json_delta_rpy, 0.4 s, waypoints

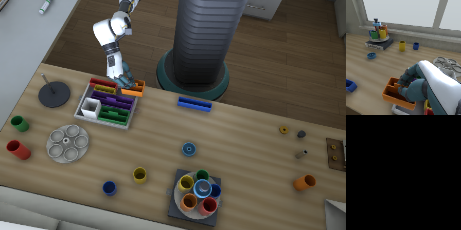R 582 -418 872, 18 55 -82, 97 -22 7, 0, tips 14 41 124, 23 54 125, 6 53 125, -10 43 56, -22 42 51. Base. Camera 1183 -360 1737, -46 10 -88, 6 99 8

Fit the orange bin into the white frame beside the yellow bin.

{"arm": {"position": {"x": -10.5, "y": -30.0, "z": -12.8}, "rotation": {"roll": -0.4, "pitch": -1.0, "yaw": -3.2}, "thumb": {"thumb_x": 1.3, "thumb_y": 19.0, "thumb_z": -7.4}, "index": {"index_x": -1.5, "index_y": -8.4, "index_z": -3.5}, "middle": {"middle_x": -0.7, "middle_y": -10.1, "middle_z": -4.9}, "ring": {"ring_x": -0.1, "ring_y": 0.2, "ring_z": -0.1}, "little": {"little_x": 0.4, "little_y": 0.0, "little_z": -0.1}}, "base": {"forward": 0.1, "left": -0.1, "turn_left": 0.0}}
